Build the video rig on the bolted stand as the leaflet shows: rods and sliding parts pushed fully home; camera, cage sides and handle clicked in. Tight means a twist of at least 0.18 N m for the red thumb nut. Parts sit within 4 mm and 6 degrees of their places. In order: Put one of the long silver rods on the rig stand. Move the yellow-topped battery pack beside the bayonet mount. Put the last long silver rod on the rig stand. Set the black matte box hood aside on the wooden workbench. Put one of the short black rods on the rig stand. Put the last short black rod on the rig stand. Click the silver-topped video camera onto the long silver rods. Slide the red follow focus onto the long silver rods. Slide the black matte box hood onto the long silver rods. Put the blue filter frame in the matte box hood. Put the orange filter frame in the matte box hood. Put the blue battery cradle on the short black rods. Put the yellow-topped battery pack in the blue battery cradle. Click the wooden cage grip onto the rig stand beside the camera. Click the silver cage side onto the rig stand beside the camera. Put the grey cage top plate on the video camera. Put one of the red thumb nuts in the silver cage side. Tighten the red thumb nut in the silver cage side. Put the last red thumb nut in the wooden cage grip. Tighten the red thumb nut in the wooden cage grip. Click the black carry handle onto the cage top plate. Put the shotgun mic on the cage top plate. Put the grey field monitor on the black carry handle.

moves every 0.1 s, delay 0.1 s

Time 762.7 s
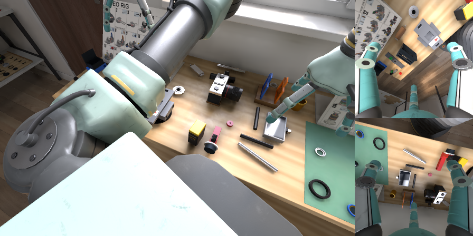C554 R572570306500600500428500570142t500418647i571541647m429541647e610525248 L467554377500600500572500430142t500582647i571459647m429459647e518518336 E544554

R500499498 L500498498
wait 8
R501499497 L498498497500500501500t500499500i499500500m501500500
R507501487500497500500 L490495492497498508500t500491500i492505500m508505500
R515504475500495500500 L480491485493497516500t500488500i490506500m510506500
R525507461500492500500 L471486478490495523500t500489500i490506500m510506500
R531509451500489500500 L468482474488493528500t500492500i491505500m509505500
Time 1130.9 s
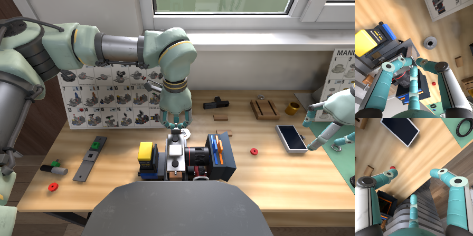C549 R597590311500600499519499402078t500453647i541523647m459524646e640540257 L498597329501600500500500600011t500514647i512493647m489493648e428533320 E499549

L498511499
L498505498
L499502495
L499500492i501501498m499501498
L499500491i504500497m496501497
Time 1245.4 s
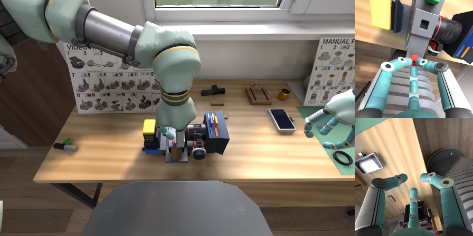C549 R599591311500600500424500435033t500475647i522512647m479512646e640543256 L498591311500600500565500576010t500513647i512493647m489494646e430513313 E499549

L499503499500456500500
L499506499500481500500
L499505499500515500500
L499504499500542500500
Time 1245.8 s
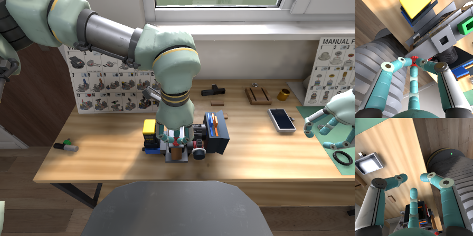C549 R599590311500600500424500435033t500475647i522512647m479512646e640543256 L498592311500600500513500599010t500513647i512493647m489494646e430515314 E499549

L499503499500559500500
L499503499500566500500
L499503499500567500500i499500500m498499502
L499503499501568500500
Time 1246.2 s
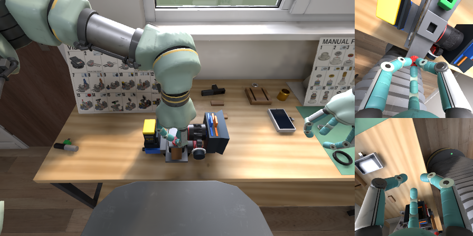C549 R599591311500600500424500435033t500475647i522512647m479512646e640543256 L498592311500600500565500576010t500513647i512493647m490494645e430514314 E499549

L499503499501567500500t500501500
L499503499500568500500
L499503499500567500500i498501499e504495498
L499503499500567500500m497498503
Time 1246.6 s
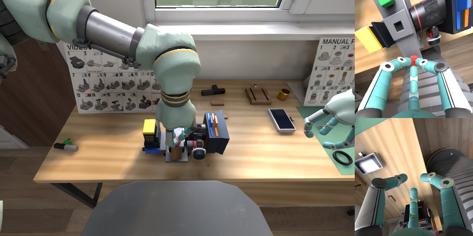C549 R599591311500600500424500435033t500475647i522512647m479512646e640543256 L498592311500600500600500506010t500513647i512493647m490494646e431512313 E499549

L499503498500567500500i498502499
L499503498500568500500
L499503498500568500500m496498503
L499503498500568500500i497503499m495498503
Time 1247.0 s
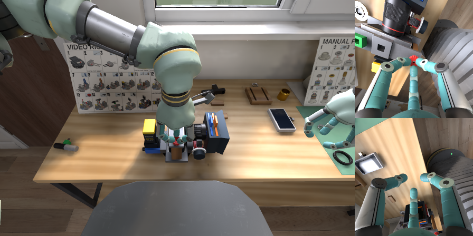C549 R599590311500600500424500435033t500475647i522512647m479512646e640543256 L498592311500600500574500433010t500514647i512492647m490494646e432509312 E499549

L499503498500567500500
L499503498499567500500i497504498
L499503498499567500500m494497503
L499503498499568500500i497505498
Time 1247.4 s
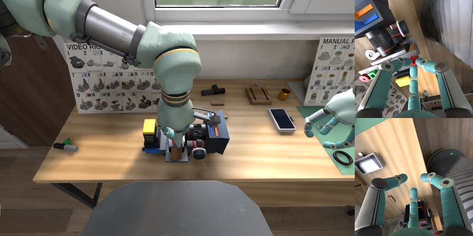C549 R599590311500600500424500435033t500475647i522512647m479512646e640543256 L498592311500600501504501400010t500514647i512492647m490494646e432508311 E499549

L498503498499568500500
L498503498499564500500i497504498
L498503498499545500500
L498503498500524500500
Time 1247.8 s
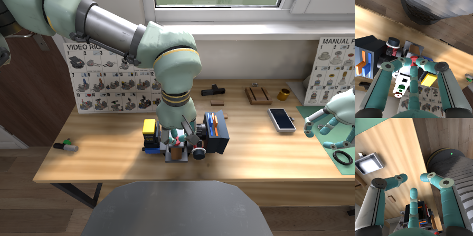C549 R599590311500600500424500435033t500475647i522512647m479512646e640543256 L498592311500600500431500427010t500514647i512493647m489494646e432508311 E499549

Lm494496503
Li496504498
hold
hold
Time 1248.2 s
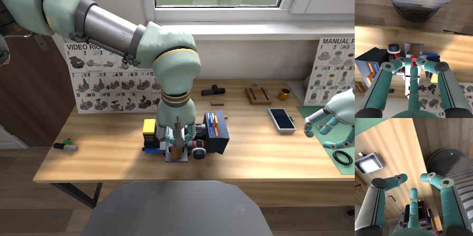C549 R599590311500600500424500435033t500475647i522512647m479512646e640543256 L498592311500600501418501443010t500514647i512493647m489494646e432508311 E499549

L497500498i496504497
L497497498499497500500m495496503
L498496499499478500500m495496503
L498497499499457500500i498502498e502497499
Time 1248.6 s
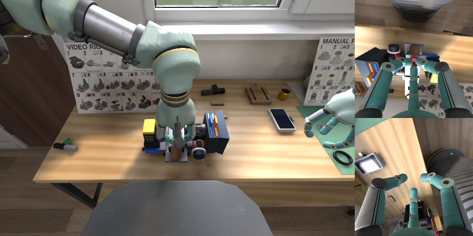C549 R599590311500600500424500435033t500475647i522512647m479512646e640543256 L498592311500600500419500441010t500514647i509496645m488492647e432507311 E499549

L499498499500442500500i502498502m499499501
L499499499500436500500i503497502m503502498
L499499499500435500500m504503498
L499499499500434500500
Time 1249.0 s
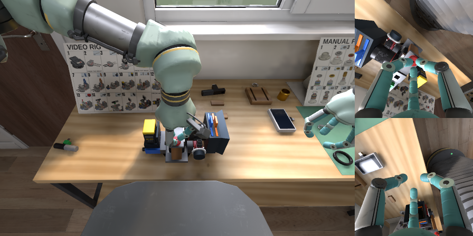C549 R599590311500600500424500435033t500475647i522512647m479512646e640543256 L498592311500600500474500403012t500514647i510495646m486491648e432507311 E499549

L499499499500434500500m502502499
L499499499500434500500m501501499
L499499499500434500500
L499499499500434500500
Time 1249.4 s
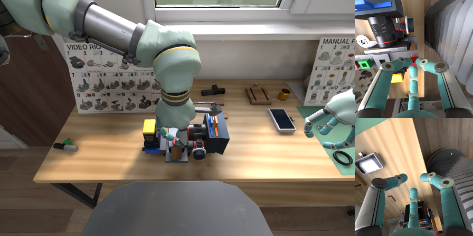C549 R599590311500600500424500435033t500475647i522512647m479512646e640543256 L498592311500600500551500414010t500514647i511494646m488493647e432508311 E499549

L499499499500434500500
L499499498500434500500
L499499498500434500500
L499499499501435500500
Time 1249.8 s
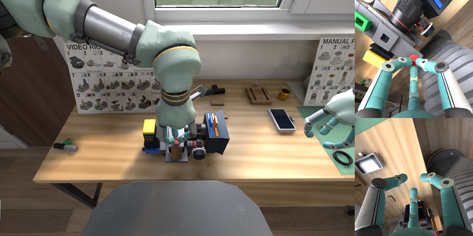C549 R599590311500600500424500435033t500475647i522512647m479512646e640543256 L498592311500600499597500477010t500514647i511494646m489494646e431509312 E499549

L499499499501435500500
L499499499500434500500
L499499499500434500500e500502501
L499499499500434500500
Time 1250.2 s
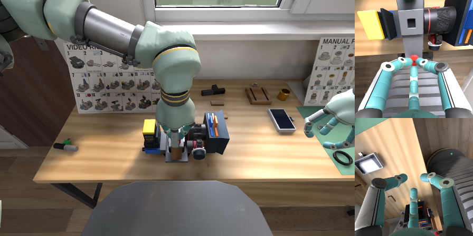C549 R599590311500600500424500435033t500475647i522512647m479512646e640543256 L498592311500600500584500554010t500514647i511494646m489494646e431510312 E499549

L499499499500434500500
L499499498500438500500
L499503499500456500500
L499506499500481500500
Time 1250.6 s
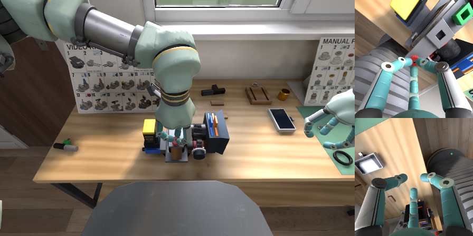C549 R599590311500600500424500435033t500475647i522512647m479512646e640543256 L498592311500600500523500597010t500514647i511494646m489494646e430511312 E499549

L499505499500515500500
L499504499500542500500
L499504499500560500500t500499500i500499501m500499501
L499504499500566500500
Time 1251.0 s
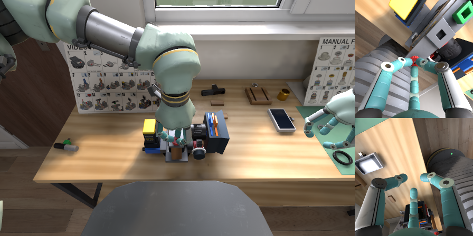C549 R599590311500600500424500435033t500475647i522512647m479512646e640543256 L498592311500600500541500591010t500514647i511494646m489495646e431512313 E499549

L499504499500567500500
L499504499500567500500m500498501
L499504499500567500500
L499504499500568500500m499497502
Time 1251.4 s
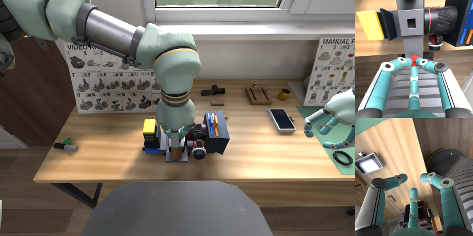C549 R599590311500600500424500435033t500475647i522512647m479512646e640543256 L498592311500600500594500535009t500513647i511493646m489495646e431510312 E499549

L499504498500568500500i501500502
L499504498499568500500m499497502
L499504498499567500500m499497502
L499504498499567500500e503498500
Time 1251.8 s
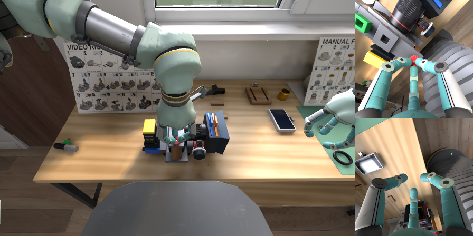C549 R599590311500600500424500435033t500475647i522512647m479512646e640543256 L498592311500600501590500457009t500513647i511493647m489494647e432509312 E499549

L499504498499567500500m498497501
L498505498499568500500m498496501
L498505498499568500500i502502501
L498504497499568500500i503503501
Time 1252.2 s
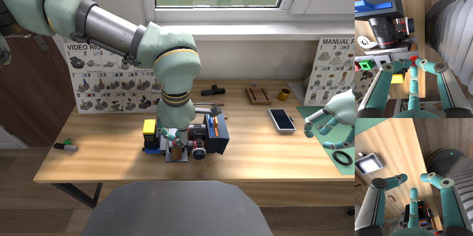C549 R599591311500600500424500435033t500475647i522512647m479512646e640543256 L498592312500600501532500405009t500513647i509491647m489494646e432508311 E499549

L498504497500567501500
L499504497500567501500
L499504497499567501500
L499504497499564500500i506505502
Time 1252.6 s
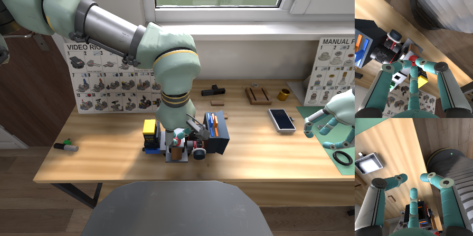C549 R599591311500600500424500435033t500475647i522512647m479512646e641543256 L498592311500600501455501411009t500513647i507490646m489495646e432507311 E499549

L499504498499546500500i507505502m499495502
Li508505502m500493502
Li509506502
Li510506502m500491502
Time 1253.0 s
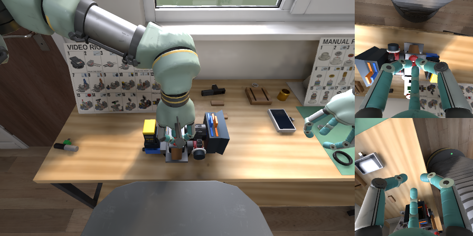C549 R599591311500600500424500435033t500475647i522512647m479512646e641543256 L498593312501600501418501442008t500513647i508491646m488496646e432507311 E499549

Li510506502
L499503496t500504500i515505502m496490503
L499500497t500511500i520498502m489486502
L499497498499498500500i520494501m487486502
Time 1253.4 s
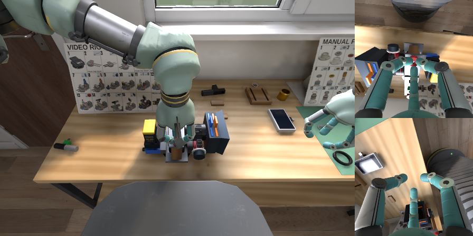C549 R599591311500600500424500435033t500475647i522512647m479512646e641543256 L498592311500600501418501443013t500515647i514497646m488493646e432507311 E499549

L500496499500481500500i513492501m488489501
L499495499500461500500i498494499m497502499
L499497499500447500500i492497500m502506499e502498499
L499498499500442500500i492499499m503506499
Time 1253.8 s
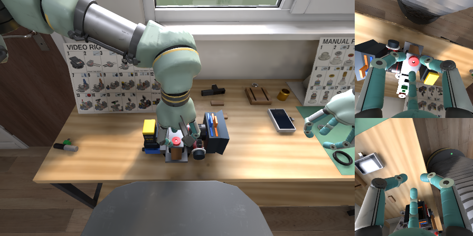C549 R599591311500600500424500435033t500475647i522512647m479512646e640543256 L498592311500600500437500422038t500524647i527489647m477483647e432507310 E499549

L499499499500440500500
L499499498500440500500m501502500
L499499498500440500500
L499499499500440500500i499500500
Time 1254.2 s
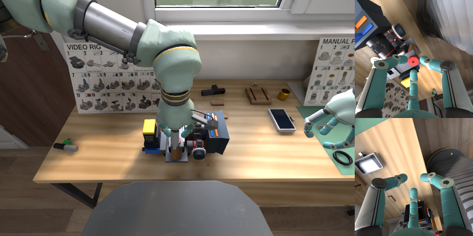C549 R599590311500600500424500435033t500475647i522512647m479512646e640543256 L498591311500600500504500400032t500524647i521489646m479488647e432506310 E499549

L499499499500440500500
L499500499500443500500
L499507499500460500500
L499513499
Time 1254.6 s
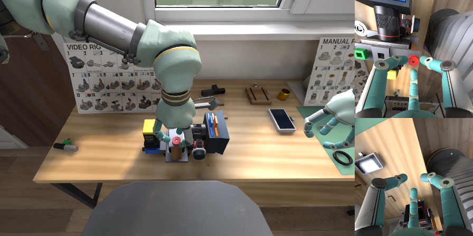C549 R599590311500600500424500435033t500475647i522512647m479512646e640543256 L498592311500600499568500427031t500524647i520489646m479488647e432507311 E499549

L499512499501494500500
hold
hold
hold
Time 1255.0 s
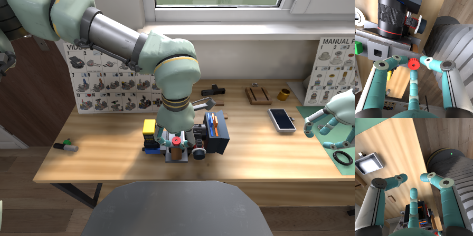C549 R599590311500600500424500435033t500475647i522512647m479512646e640543256 L498595311500600500575500434031t500524647i520489646m479488647e433510312 E499549

Lt500495500i497502501m505503500
Lt500488500i490505501m510506500
L499499499t500493497i491505496m509505496
Lt500485492i480511488m520511488
Lt500476485i471517477m529517477
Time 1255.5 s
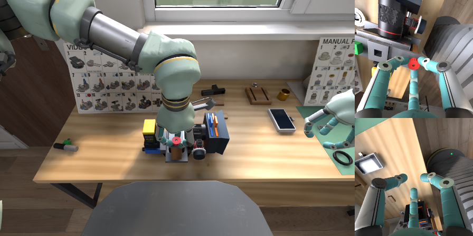C549 R599590311500600500424500435033t500475647i522512647m479512646e640543256 L498595311500600500575500434021t500518648i517490648m484491648e433510312 E499549

Lt500475485i470518477m530517477
Lm529516478
hold
hold
Li471518478
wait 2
L499498499500501500500
L499498499500509500500
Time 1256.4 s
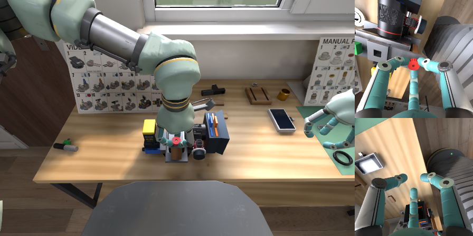C549 R599590311500600500424500435033t500475647i522512647m479512646e640543256 L498596311500600500575500434018t500517646i515491646m485492646e433510312 E499549

L499498499500518500500
L499498499500525500500
L498498498500526500500
L498498498500518500500i473520478m531514478
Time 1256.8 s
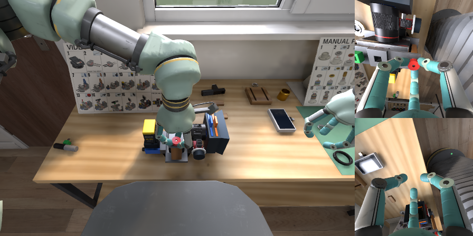C549 R599590311500600500424500435033t500475647i522512647m479512646e640543256 L498596311500600500560500420019t500517646i514489646m484493646e433510312 E499549

hold
L499498499500503500500t500479488i477522481m528510481
Lt500478487i476523479m529510480
Lt500476486i474524478m531511479
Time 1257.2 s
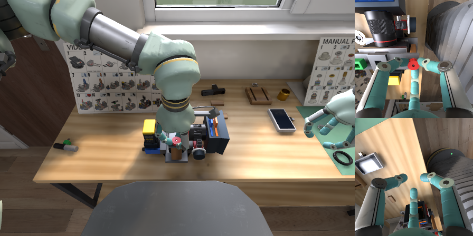C549 R599590311500600500424500435033t500475647i522512647m479512646e640543256 L498596311499600500550500413018t500517645i514488646m485495645e433509312 E499549

Lm531510479
Li475525477
hold
hold
L500497499
Li475526477m532509479
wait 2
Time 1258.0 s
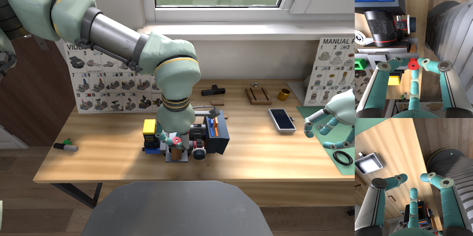C549 R599590311500600500424500435033t500475647i522512647m479512646e640543256 L498596311499600500550500413018t500517645i515489646m485494645e433509312 E499549

L500497499500509499500i476527477m532508479
L500497499500518499500
L500497499500524499500
L500497499500525500500
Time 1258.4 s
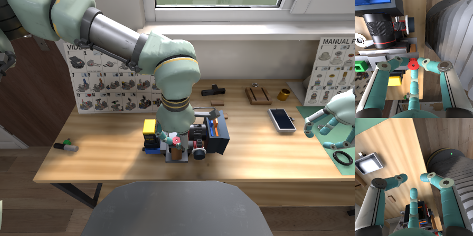C549 R599590311500600500424500435033t500475647i522512647m479512646e641543256 L498596311500600500543500410018t500517645i516489646m486493645e433509312 E499549

L500497499500518500500
hold
hold
Li476528477m531507480
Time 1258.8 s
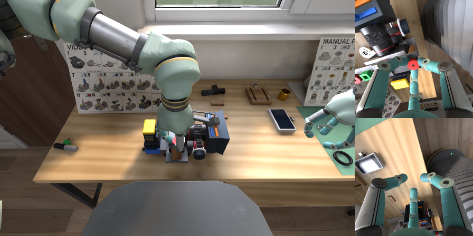C549 R599590311500600500424500435033t500475647i522512647m479512646e641543255 L498596311500600500522500402018t500517645i516489646m486494645e433509312 E499549

hold
hold
Lt500487494i485515490m516506492
Lt500499500i499500500m501500500
Lt500501500i501500500m499499500
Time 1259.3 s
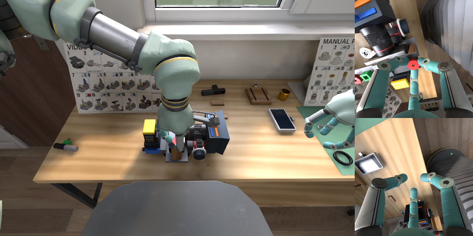C549 R599590311500600500424500435033t500475647i522512647m479512646e641543256 L498596311500600500522500402019t500518646i516489646m485494646e433509312 E499549

Lt500503500i503500500m499498500
Lt500503499i504500499m498498499
Lt500503499
Li502499500m499498499
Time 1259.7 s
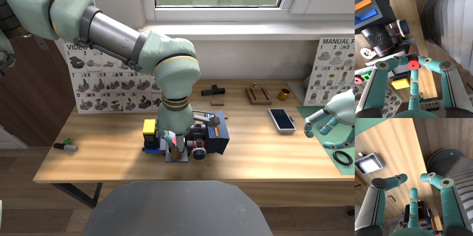C549 R599590311500600500424500435033t500475647i522512647m479512646e640543256 L498595311500600500521500402026t500521646i519488646m482492646e433509312 E499549

hold
Lm499499500
Lt500501501m498498501
L499496498t500502501i501500500m498498501
L499490498t500502501m498498501
L499482499
L499475499i501500500m499499500
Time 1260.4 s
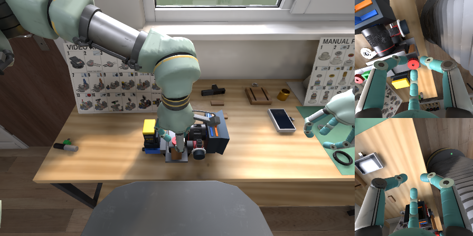C549 R599590311500600500424500435033t500475647i522512647m479512646e640543256 L498594311500600500521500402032t500524646i521487646m479489646e433508311 E499549

L499471499
L499470499
L499476499
hold
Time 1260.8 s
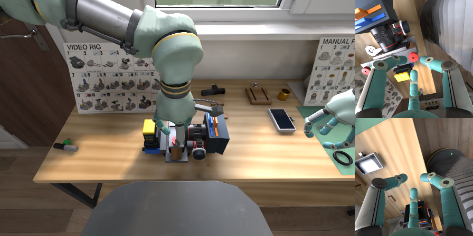C549 R599590311500600500424500435033t500475647i522512647m479512646e640543256 L498585311500600500521500402033t500524646i521487646m478488646e431503309 E499549

hold
L499498499
hold
hold
R493501510503497500500t500491500i507505500m493505501 L488500498500488500500e492497497
